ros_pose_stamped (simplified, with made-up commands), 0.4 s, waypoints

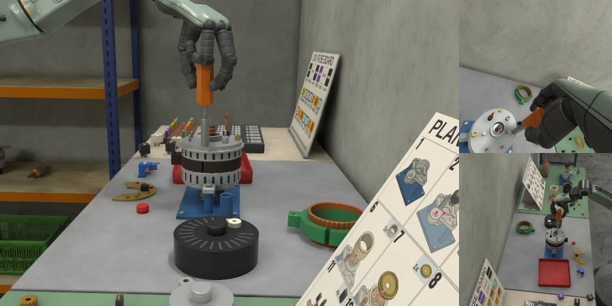R 569 -221 257, 1 0 -100, 52 -86 0, 34, tips 20 30 148, 31 83 150, 8 83 149, -13 49 80. Base. Camera 238 -950 323, 45 86 -25, 89 -46 2
pose: {position: {x: 0.5695, y: -0.2207, z: 0.2566}, orientation: {x: 0.963, y: 0.268, z: 0.004, w: 0.000}}
gripper: {position: 0.0343}
thumb: {thumb_x: 0.0196, thumb_y: 0.0298, thumb_z: 0.1484}
index: {index_x: 0.0306, index_y: 0.0834, index_z: 0.1502}
middle: {middle_x: 0.0079, middle_y: 0.0830, middle_z: 0.1494}
ring: {ring_x: -0.0133, ring_y: 0.0486, ring_z: 0.0796}
base: {forward: 0.0000, left: 0.0000, turn_left: 0.000}

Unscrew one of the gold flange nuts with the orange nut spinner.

pose: {position: {x: 0.5701, y: -0.2199, z: 0.2561}, orientation: {x: 1.000, y: -0.017, z: -0.001, w: 0.000}}
gripper: {position: 0.0158}
thumb: {thumb_x: 0.0196, thumb_y: 0.0400, thumb_z: 0.1484}
index: {index_x: 0.0306, index_y: 0.0725, index_z: 0.1494}
middle: {middle_x: 0.0078, middle_y: 0.0733, middle_z: 0.1495}
ring: {ring_x: -0.0133, ring_y: 0.0486, ring_z: 0.0797}
